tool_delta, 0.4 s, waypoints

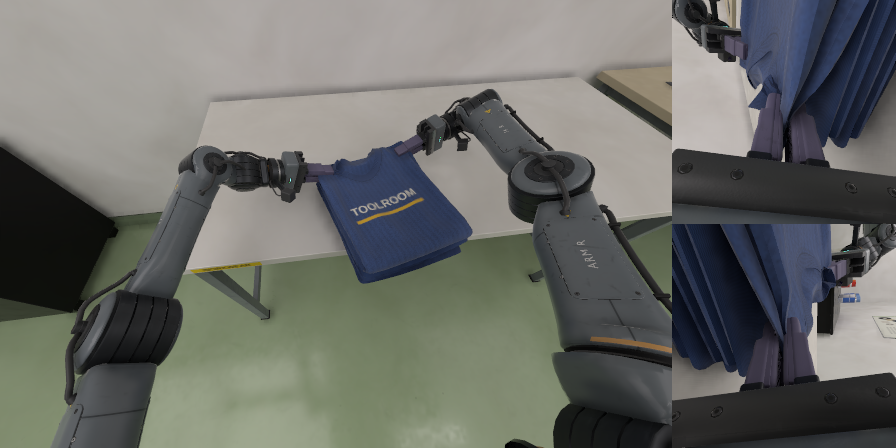R 184 430 519, -88 34 -35, -30 -94 -16, 8. L -24 428 437, 87 33 35, -33 94 -8, 10. Base. Head -23 57. Camera 1317, 0 84 54, 100 0 0

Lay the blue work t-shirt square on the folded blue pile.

R496491502501500504497 L497509503499500495495 B500500500
